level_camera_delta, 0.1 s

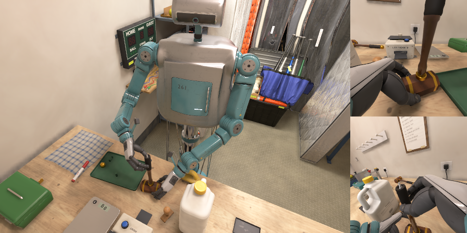R -120 704 523, 79 56 -24, -27 -4 -96, 20, tips 16 30 124, 21 65 125, 4 65 125. L -89 896 512, -65 74 16, 24 0 97, 50, tips 15 -13 125, 21 -78 125, 5 -78 126. Base. Camera 1829, 0 64 77, 100 -1 0

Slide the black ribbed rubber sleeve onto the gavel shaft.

R500500500500500500504t500497500i500502500m500503500 L501502500500500500485t499484498i501509498m500505499 B500500500
